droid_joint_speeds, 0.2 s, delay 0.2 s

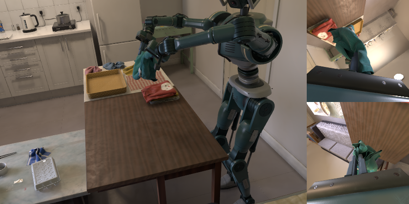R joints 89 60 -77 102 96 -57 -64, 554 -199 1166, 48 52 -71, -79 -8 -60, 6. L joints 126 37 -130 93 7 28 51, 554 39 1227, 29 -86 -41, 71 -9 69, 3. Torso joints 473. Base. Camera 800 1292 1656, -17 -86 -48, -97 24 -9

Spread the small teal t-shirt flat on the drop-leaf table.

[-0.12, -0.07, -0.04, 0.12, -0.16, 0.19, 0.18, 0.94, 0.30, -0.05, -0.09, 0.05, 0.02, 0.02, 0.27, 0.98, 0.000, 0.000, 0.000, 0.00]
